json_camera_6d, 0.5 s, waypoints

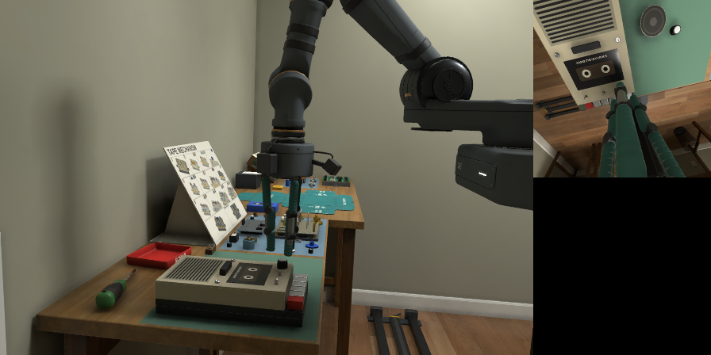R 32 131 853, -4 99 13, -36 -14 92, 32. Base. Camera 350, 3 -99 -13
{"arm": {"position": [0.032, 0.131, 0.853], "rotation": [-0.933, 0.015, -0.360, -0.359, -0.137, 0.923], "gripper": 0.032}, "base": [0.000, 0.000, 0.000]}

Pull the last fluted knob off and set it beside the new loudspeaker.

{"arm": {"position": [0.031, 0.159, 0.855], "rotation": [-0.933, 0.010, -0.360, -0.357, -0.139, 0.924], "gripper": 0.032}, "base": [0.000, 0.000, 0.000]}
